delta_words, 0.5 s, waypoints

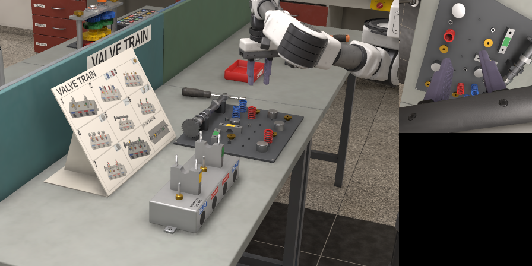R 188 603 1812, 1 100 0, -96 1 -28, 37. Base. Camera 1671, 1 39 92, 100 -3 0

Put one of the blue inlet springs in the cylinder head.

R left 29 down 98 away 169 tipaway 1 cw 36 B500500500
